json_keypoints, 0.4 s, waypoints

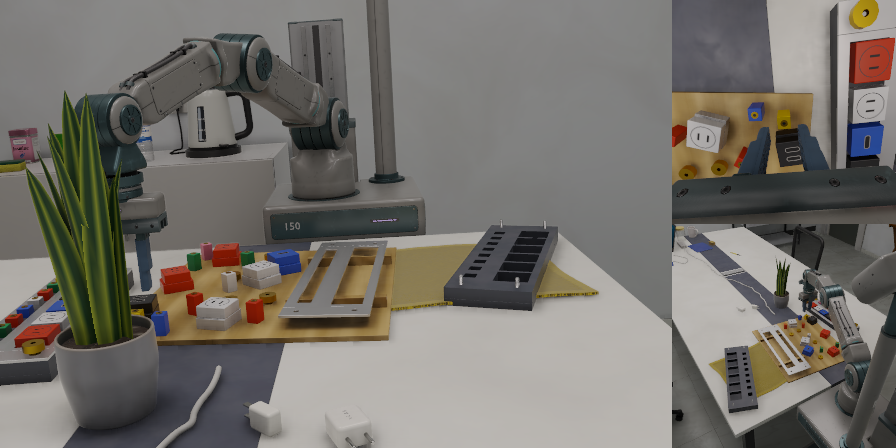R 718 -241 82, 0 0 -100, 2 -100 0, 31. Base. Camera 1643 87 355, -97 -4 -22, -3 100 -7
{"arm": {"points": [718.0, -240.6, 202.0, 717.6, -215.2, 82.0, 718.5, -266.2, 82.0]}, "base": [0.0, 0.0, 0.000]}

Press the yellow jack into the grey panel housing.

{"arm": {"points": [716.4, -240.2, 191.9, 716.6, -214.9, 71.8, 717.6, -265.9, 71.9]}, "base": [-0.2, 0.0, 0.000]}
